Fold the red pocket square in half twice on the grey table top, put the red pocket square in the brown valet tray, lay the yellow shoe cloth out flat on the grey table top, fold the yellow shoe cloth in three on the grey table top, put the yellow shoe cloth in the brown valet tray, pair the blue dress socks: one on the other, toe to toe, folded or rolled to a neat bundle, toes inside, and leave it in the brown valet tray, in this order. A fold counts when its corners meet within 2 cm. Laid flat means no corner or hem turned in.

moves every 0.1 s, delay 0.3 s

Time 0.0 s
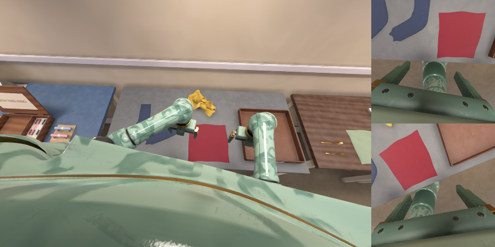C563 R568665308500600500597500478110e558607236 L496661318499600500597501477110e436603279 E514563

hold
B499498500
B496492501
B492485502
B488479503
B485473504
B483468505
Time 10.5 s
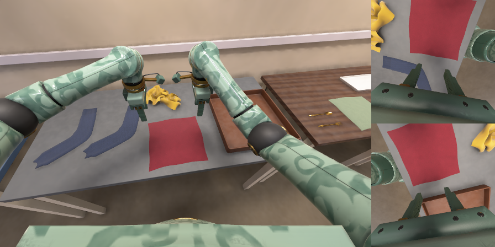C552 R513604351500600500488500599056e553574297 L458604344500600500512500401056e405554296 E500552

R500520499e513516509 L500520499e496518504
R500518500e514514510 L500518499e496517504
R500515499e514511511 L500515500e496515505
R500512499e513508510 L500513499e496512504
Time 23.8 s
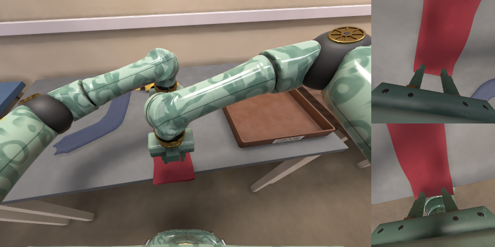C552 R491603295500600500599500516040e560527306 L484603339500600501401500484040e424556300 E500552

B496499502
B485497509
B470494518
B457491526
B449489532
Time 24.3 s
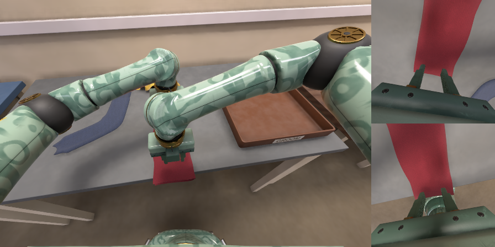C552 R491603295500600500599500516040e560527305 L484603339500600500401500484040e424556300 E500552

B447488532
B450489530
B457492526
B470495518
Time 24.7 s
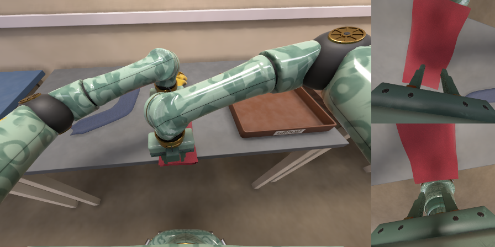C552 R491603295500600500599500516040e560527306 L484603339500600501401500485040e424556300 E500552

B486497508
hold
hold
R500499499
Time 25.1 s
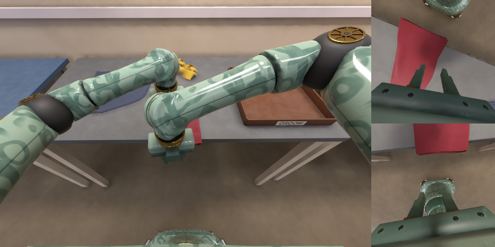C551 R491603296500600500599500516040e560527307 L484603339500600501401500484040e424556301 E500552

hold
hold
hold
hold
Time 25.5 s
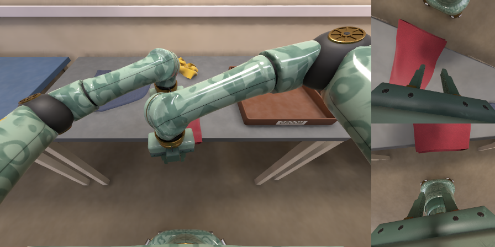C552 R491603295500600500599500516040e560527306 L484603339500600500401500484040e424556300 E500552

hold
R509498505506488505500 L491499497499488499500
R518498511512476509500 L483499495498476498500
R521497512515471509500 L480498494498471498500
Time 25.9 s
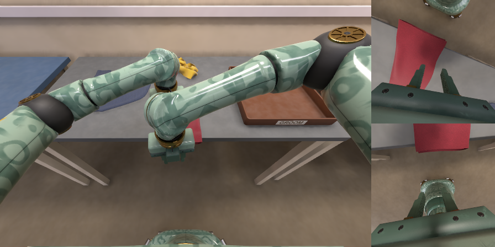C552 R491603295500600500599500516040e560527306 L484603339500600500401500484040e424556300 E500552

R521497512517471507500 L481498493499470498500
R521498512518472504500 L485498490502471496500
R522499511519472501503 L489498486506472495503
R523499511520473497500 L494499481509473493500
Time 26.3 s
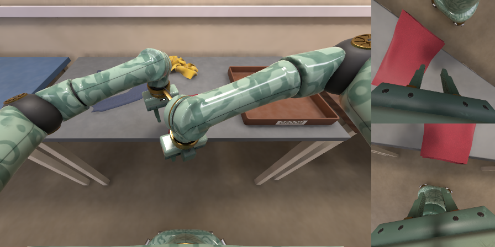C552 R497603299488599512590506543040e573530305 L479603337502600499409501458040e417554299 E500552

R523499511521474494500 L498500478513474491500
R523500510521475491500 L501500475516476489500
R523500510521476489505 L504500474518477487505e478518479
R522501510522477487500 L507502473519478485500
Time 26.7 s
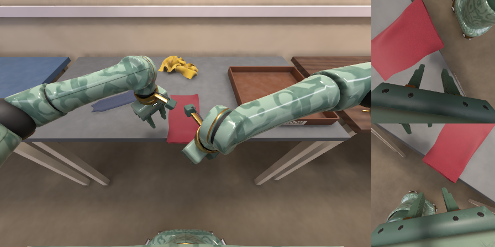C552 R507602304476592531564491576043e589534301 L474602332508599510435513425043e405554294 E500552

R520503510523479486500 L509503474521480484500
R514508510525483486500 L511506478524483484500
R508512510528487487500 L514511484526487484500
R498517510530492490500 L516517493529492488500
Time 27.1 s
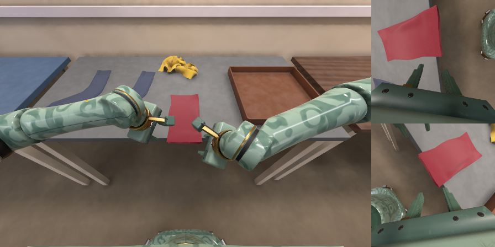C552 R516602309474583550529457586048e598536297 L475603321517590540469544415048e396561285 E500552

R490521510531496494500 L518521499532496493503
R483525509533499498500 L520525504533498497500e520531485
R481525508533501500500 L521526506533500499500
R486517503522501501500 L515517504523501501500
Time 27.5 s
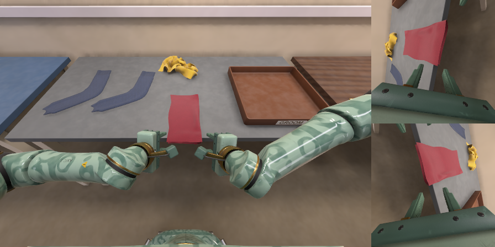C552 R520607314475562574502424564048e596546297 L481607315523563574498576435048e396578274 E500552

R494506499509500500500 L506507500
hold
hold
hold
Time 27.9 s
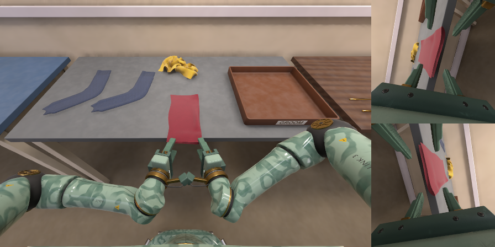C552 R513617317475527593500404527048e585569294 L489616316523526594501596473051e405589268 E500552

hold
R500500500
L500500500
hold
R499500501500500500512 L500500501501500500509
R496503508e493496505 L497503508
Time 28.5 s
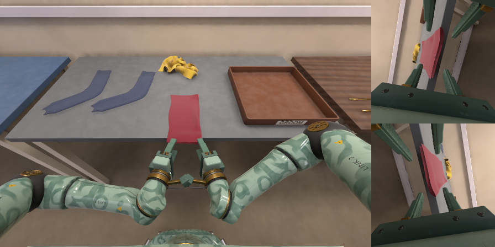C552 R513617317475525594499403526048e584570294 L489617316523525594500597474051e405590269 E500552

R493507517 L494507516500500500500
R494506522 L495506522
R497501522500500501480e501494502 L498501523500500500480
R500494511e506497499 L500494511
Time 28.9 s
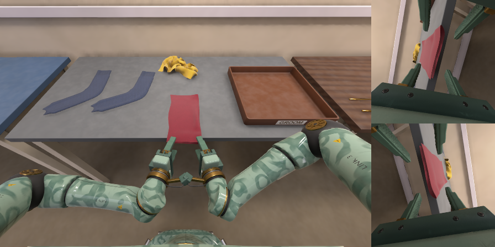C552 R512618319475525594499403526060e583569294 L488618319523525594500597475060e405589269 E500552

R501489498500500500474 L500489498500500500478
R500489494 L500490494
R500493497500500500487 L500493497500500500487
R501499499 L500499499
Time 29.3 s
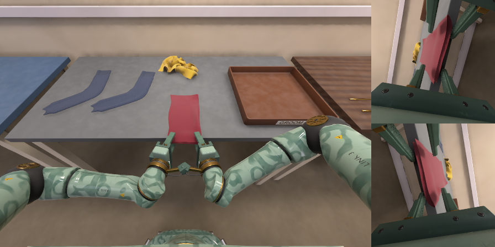C552 R510618326475525594500403526027e582567295 L487617325523525594500597474027e404586272 E500552

R500503500500500500494 L500503499500500500487
R500506499500500500494 L500506499
R500506499500500500495 L500506499e502500502
R500504499 L501504499
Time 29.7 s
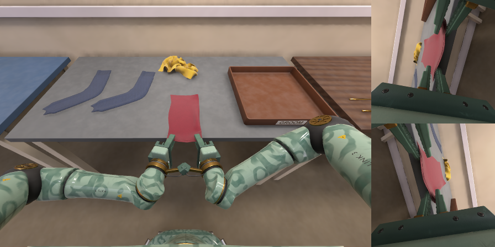C552 R511616324475525594500403526003e583567295 L487616324523525594500597474002e404586272 E500552

R500502499
hold
hold
Le500496504
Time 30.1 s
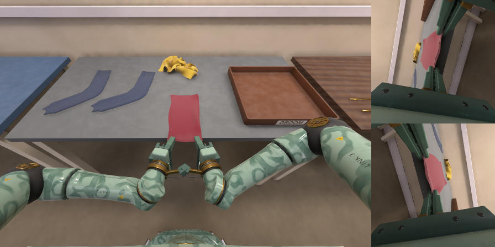C552 R510618325475525594500403525002e583568295 L487617324523524594500597475002e404586272 E500552

Le502490512
L500502500e504486518
Le506484520
R500499488493500500500 L500500488493500500500e501487513
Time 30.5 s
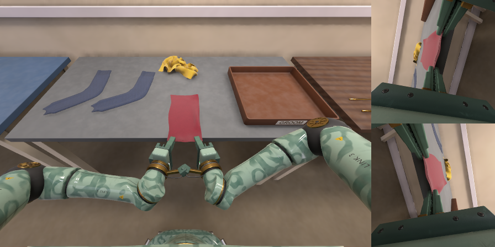C552 R511618325475524594500403525002e583568295 L487617324523524594500597475002e404586273 E500552

R500497467483500500500e509498498 L500498467482500500500e494495501
R500494452475500500500e512500496 L499495452474500501500e491503491
R500492449473500500500e511503494 L499491448473500501500e494507490
R500486466473500500500e511490500 L500485465472500500500
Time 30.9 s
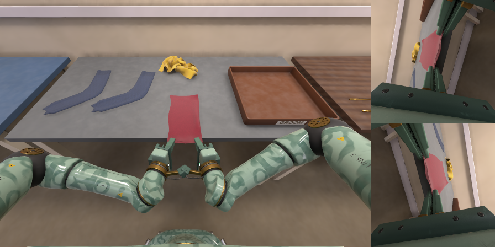C552 R511617321475531592500405531002e583568295 L487617321524529593501595470002e406580279 E500552

R500475493472500500500e514464510 L500475493471499500500
R500469515471500500500 L500469515472500501500
R501468526472500500500 L500468527473501501500
R500470532475500500500 L500470534475500500500e500462525
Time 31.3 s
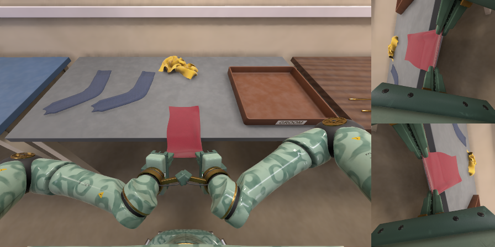C552 R511613305476564573500424565002e588567294 L487612304524564573501575434002e403581277 E500552

R500473537478499500500 L500473538477500500500
R500476540479500501500 L500476541479500500500
R500477541479500501500 L500476542480500500500
R499481531484500501500 L500481531485500500500
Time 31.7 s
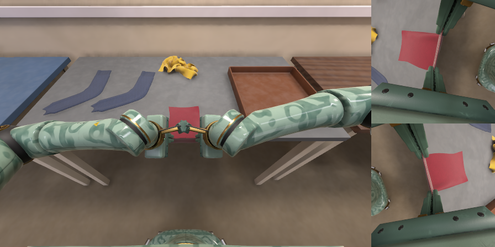C552 R511600316477587544499455589002e595544298 L487600316524587544501545411002e403567287 E500552

R499490515 L500490514493500499500
R500497502499500500500
hold
hold
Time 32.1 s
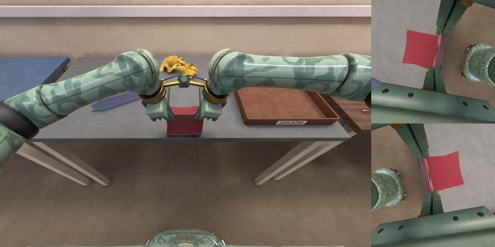C552 R510592331475595520499479598002e593535299 L487591331524595520500521402002e408555294 E500552

hold
L500500500
R500500500 L500500500
R500508513495500500500 L500508513495500500500
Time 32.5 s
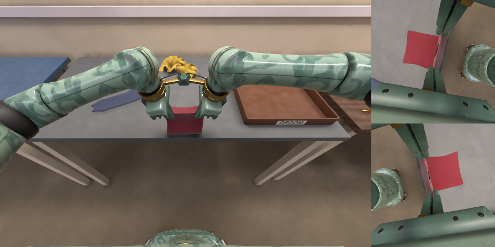C552 R510591331476595520499479598002e593534299 L487591331525595521501521402002e408555295 E500552

R498519530489500500500 L499519531489500500500
R498527540487500500500 L498526541487500500500
R498528541488500500500 L498528542489499500500
R499527535492500500500 L499526537493499500500
R499526531497500500500 L500526531497500500500
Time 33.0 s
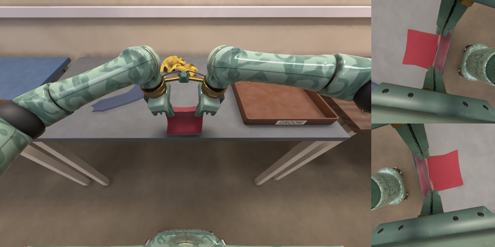C552 R510595338476596512499487599002e589537301 L487595338524596513500513401002e412556296 E500552

R500527529 L500527528
R500527527501501500510 L499527527501499501510
R500519520 L499518521
R500508512501500500519 L500507512501500500516
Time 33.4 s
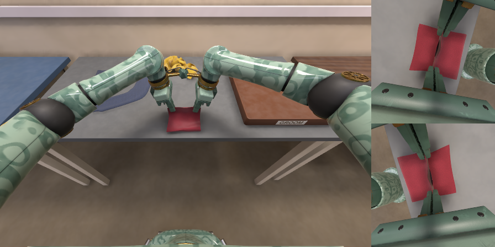C552 R509607353476597499499501600002e575546304 L486607353525597500500499400002e425559299 E500552

R500500507 L500500507
R499499506 L500499507
R500500511503500500500 L500500512504499501500
R500500517507500500503 L500500517507500500503
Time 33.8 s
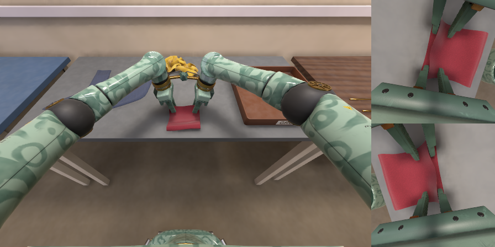C552 R510615362476597499499501600025e565550304 L486615362525597499501499400024e435559300 E500552

R500489511506501500500 L500489511506500500500
R499474499503500500517 L500474499503500500518
R499470484500500499500 L501471484500500501500
R499477471497500499518 L501478470497500501517
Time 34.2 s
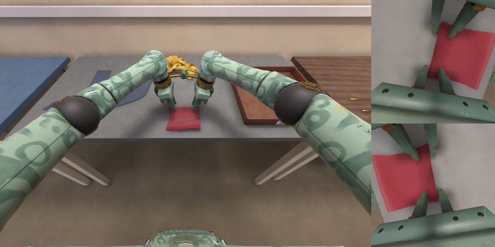C552 R509615367476597504499496600028e561551304 L486615367524597504501504400027e438558301 E500552

R499484464496500499500e527487499 L501484463495500501500
R499486462495500499500 L501487461495500501500
R500490472496500499500 L501491471496500501500
R500496487 L500496486
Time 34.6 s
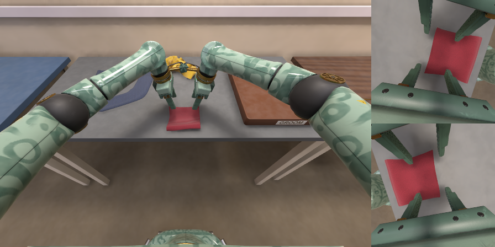C552 R509605362477597505499495600062e569546305 L486605362523597505501505400062e431557301 E500552

R500499497
hold
hold
hold
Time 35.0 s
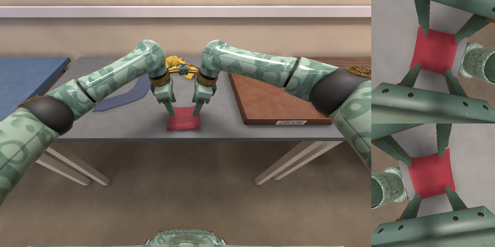C552 R509602351478597501499499600063e576542304 L487601351522597501501501400062e424557300 E500552

R499501504501489498500 L501500494501489499500
R499502509503478495500 L502501489502477497500
R499502511504473494500 L500502486503473496500
R499502511503473494500 L501502486503473496500
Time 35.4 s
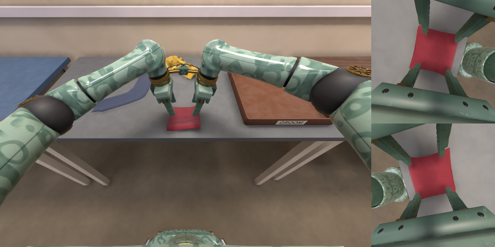C552 R509602351478597500499500600063e576542304 L487601351522597500501500400062e424556300 E500552

R499503510503473495500 L503502487502473495500
R498504509503473495500 L503503488501473495500
R496504507502473496500 L504503490501473496500
R495505506502473496500 L505504492502473496500
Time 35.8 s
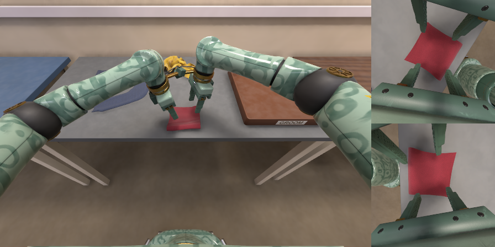C552 R509603355486599497464497593063e567543305 L487602346524596513537504407062e416559297 E500552

R494506505503473497500 L508505493502473496500
R492507503503473498500 L509507494501473497500
R491509500502473498500 L510508496501473498500
R490509499502473498500 L511509498502473499500
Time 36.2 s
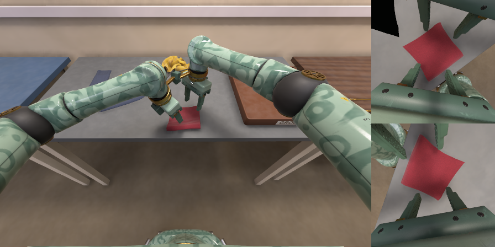C552 R507605359493600496430498571063e557545305 L489604342523594526571503429062e413560295 E500552

R488509499503473499500 L512509500503473499500
R488510498503473499500 L513509500503473499500
R489513497502475499500 L512512500504475498500
R490516498502479500500 L510515500504479498500
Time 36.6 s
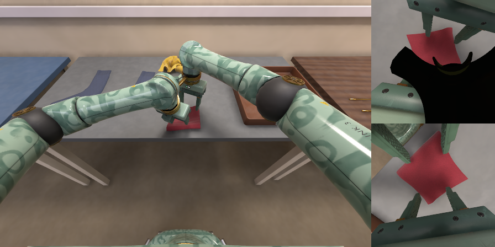C552 R503608359498600497407499537063e548547304 L493607340513592536593501463062e419562296 E500552

R495518499501487500500 L506518500503487499500
R499517499501497500500 L502516500501497500500
R503510497500512500500e506502501 L497510498500512500500
R508504495499525500500 L492503497499524500500
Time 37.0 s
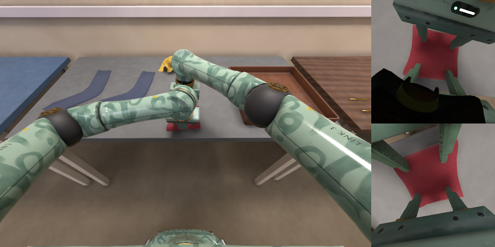C552 R499614359500600499400500501063e543550302 L498613341501590543600500499062e428565298 E500552

R511504495498531500500 L490503499498530500500
R511504494498531500500 L491503500497531501500
R511504492497531501500 L491503500497531501500
R511504491496531502500 L492503501497531501500
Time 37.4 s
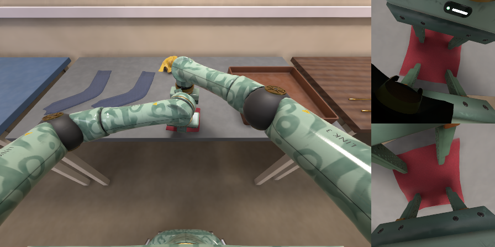C552 R499618358500600500401500514062e544552303 L497617341506590543599500486062e425567297 E500552

R510504490496531503500 L492503502497531502500
R509504489496531503500e525499502 L492503504497531503500
R508503488495531504500 L493503505496531504500
R507503487495531505500 L494503505496530505500
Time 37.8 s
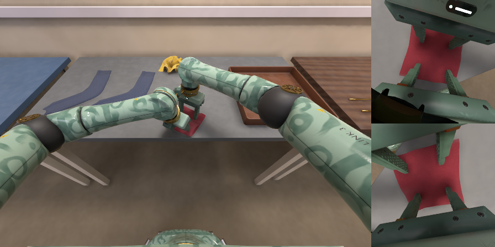C552 R504618355497600498417499556062e553552304 L494617340522592533583500444062e416566294 E500552

R506503487496531506500 L496503505497530506500
R505503486497531506500 L497503505498530506500
R504503486498531506500 L498503505499531506500
R503503486498530507500 L498503506499531507500
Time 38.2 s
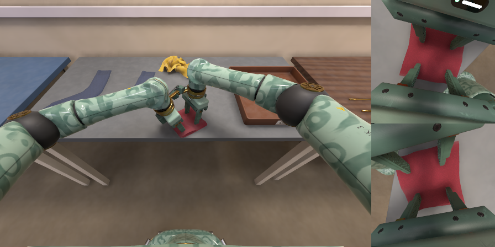C552 R507617351490599495449499586062e564551304 L492617342528594517551500414062e415563295 E500552

R501503486499530507500 L499503506500530507500
R500503486499530507500 L500503506501530507500
R499503486500530507500 L501503506502530507500
R499503486501531506500 L503503506502530507500
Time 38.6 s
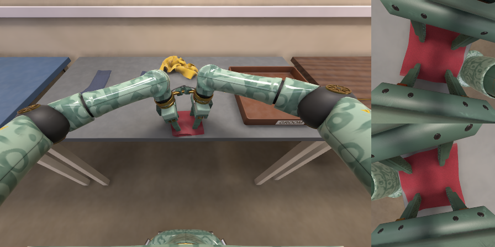C552 R508617346480598500491499600062e576552303 L491617344524597503508501400062e421561298 E500552

R498503486502531506500 L504503506503530506500
R496503487503530506500 L505503505503531505500
R495503487503530505500 L506503504504531504500
R494503488503531504500 L507503503504531504500
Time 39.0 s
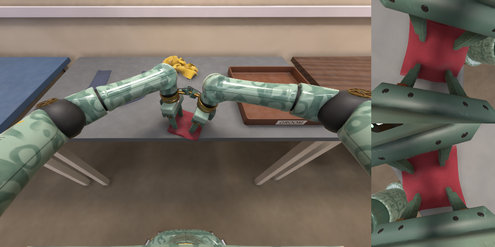C552 R508617340473595511535499594062e586552300 L491617346514599495466500406062e430559301 E500552

R493503489502531503500 L507503503504531503500
R493503490502531502500 L508503502504531502500
R492503491503531501500 L509503501503531501500
R492503491502531501500e475501507 L510503500502531501500
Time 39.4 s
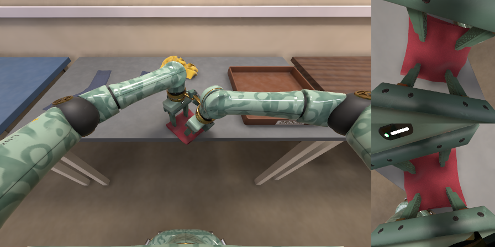C552 R506617335474592528572499570062e588552299 L494618348504600496428500430062e439558301 E500552

R491503492501531501500e471498508 L510503499502531500500
R491503493501531500500e468500507 L510503498502531500500
R491503494501531500500e466501506 L510503496501531500500
R492503495500529500500e468499504 L510503496500529500500
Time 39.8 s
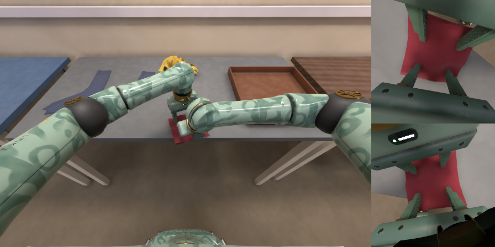C552 R503617332487591540595500532062e581553301 L497618348500600499405500469062e444559301 E500552

R495503497499519500500 L507503497499518500500
L503503499499507500500
hold
hold
